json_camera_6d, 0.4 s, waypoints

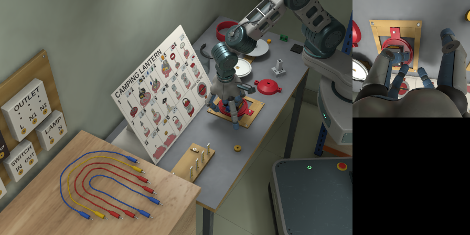R 184 -44 1833, 11 58 80, -96 27 -6, 42, tips 0 -22 158, 97 0 156, 0 39 157, -22 0 158. Base. Camera 1370, -3 -68 -73
{"arm": {"position": [0.184, -0.044, 1.833], "rotation": [0.258, 0.764, -0.591, -0.960, 0.274, -0.064], "gripper": 0.042, "thumb": [0.000, -0.022, 0.158], "index": [0.097, 0.000, 0.156], "middle": [0.000, 0.039, 0.157], "ring": [-0.022, 0.000, 0.158]}, "base": [0.000, 0.000, 0.000]}

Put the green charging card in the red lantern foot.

{"arm": {"position": [0.182, -0.091, 1.783], "rotation": [0.258, 0.764, -0.591, -0.960, 0.274, -0.064], "gripper": 0.048, "thumb": [0.000, -0.022, 0.157], "index": [0.084, 0.000, 0.161], "middle": [0.000, 0.045, 0.157], "ring": [-0.023, 0.000, 0.158]}, "base": [0.000, 0.000, 0.000]}
